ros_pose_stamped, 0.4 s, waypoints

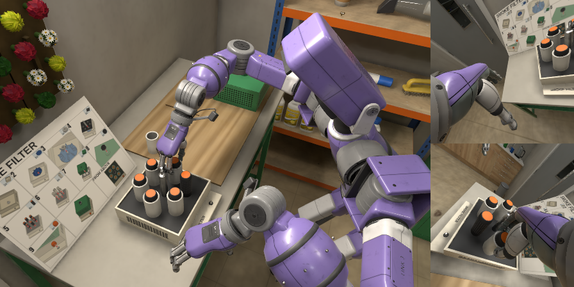R 562 -66 141, 1 -2 -100, 65 76 -1, 39, tips 14 18 124, 24 72 125, 6 72 126, -10 43 56. L 503 253 202, 0 0 -100, -100 0 0, 96, tips 15 12 123, 21 -106 124, 4 -106 125, -13 -107 122. Base. Camera 536 566 882, -11 -69 -72, -99 11 4
right_pose: {position: {x: 0.5618, y: -0.0656, z: 0.1413}, orientation: {x: 0.346, y: 0.938, z: -0.008, w: 0.008}}
right_gripper: {position: 0.0386}
right_thumb: {thumb_x: 0.0136, thumb_y: 0.0184, thumb_z: 0.1243}
right_index: {index_x: 0.0240, index_y: 0.0716, index_z: 0.1252}
right_middle: {middle_x: 0.0063, middle_y: 0.0724, middle_z: 0.1256}
right_ring: {ring_x: -0.0101, ring_y: 0.0429, ring_z: 0.0557}
left_pose: {position: {x: 0.5035, y: 0.2532, z: 0.2022}, orientation: {x: 0.707, y: -0.707, z: 0.000, w: 0.000}}
left_gripper: {position: 0.0960}
left_thumb: {thumb_x: 0.0151, thumb_y: 0.0120, thumb_z: 0.1231}
left_index: {index_x: 0.0211, index_y: -0.1057, index_z: 0.1242}
left_middle: {middle_x: 0.0040, middle_y: -0.1062, middle_z: 0.1253}
left_ring: {ring_x: -0.0125, ring_y: -0.1069, ring_z: 0.1215}
base: {forward: 0.0000, left: 0.0000, turn_left: 0.000}

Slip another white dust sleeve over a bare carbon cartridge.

right_pose: {position: {x: 0.5627, y: -0.0693, z: 0.1582}, orientation: {x: 0.348, y: 0.937, z: -0.008, w: 0.007}}
right_gripper: {position: 0.0446}
right_thumb: {thumb_x: 0.0134, thumb_y: 0.0156, thumb_z: 0.1245}
right_index: {index_x: 0.0242, index_y: 0.0740, index_z: 0.1253}
right_middle: {middle_x: 0.0063, middle_y: 0.0761, middle_z: 0.1255}
right_ring: {ring_x: -0.0101, ring_y: 0.0426, ring_z: 0.0561}
left_pose: {position: {x: 0.5036, y: 0.2532, z: 0.2022}, orientation: {x: 0.707, y: -0.707, z: 0.000, w: 0.000}}
base: {forward: -0.0007, left: -0.0003, turn_left: -0.001}
